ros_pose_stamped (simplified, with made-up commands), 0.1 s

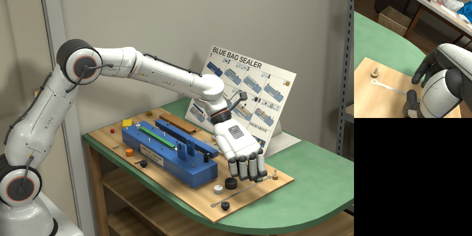R 672 -254 43, 10 -3 -99, -11 -99 1, 5, tips 24 48 154, 25 86 156, 9 61 106, -14 57 94, -30 56 85. Base. Camera -321 -1293 960, 52 73 -44, 80 -60 -5
pose: {position: {x: 0.6718, y: -0.2538, z: 0.0430}, orientation: {x: 0.997, y: -0.056, z: 0.053, w: 0.010}}
gripper: {position: 0.0049}
thumb: {thumb_x: 0.0243, thumb_y: 0.0476, thumb_z: 0.1545}
index: {index_x: 0.0253, index_y: 0.0861, index_z: 0.1565}
middle: {middle_x: 0.0090, middle_y: 0.0615, middle_z: 0.1057}
ring: {ring_x: -0.0138, ring_y: 0.0567, ring_z: 0.0943}
little: {little_x: -0.0297, little_y: 0.0555, little_z: 0.0846}
base: {forward: 0.0000, left: 0.0000, turn_left: 0.000}

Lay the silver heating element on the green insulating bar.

pose: {position: {x: 0.6715, y: -0.2530, z: 0.0317}, orientation: {x: 0.997, y: -0.053, z: 0.053, w: 0.011}}
gripper: {position: 0.0050}
thumb: {thumb_x: 0.0243, thumb_y: 0.0476, thumb_z: 0.1542}
index: {index_x: 0.0252, index_y: 0.0854, index_z: 0.1564}
middle: {middle_x: 0.0092, middle_y: 0.0621, middle_z: 0.1053}
ring: {ring_x: -0.0137, ring_y: 0.0568, ring_z: 0.0941}
little: {little_x: -0.0294, little_y: 0.0556, little_z: 0.0844}
base: {forward: -0.0001, left: -0.0002, turn_left: 0.000}
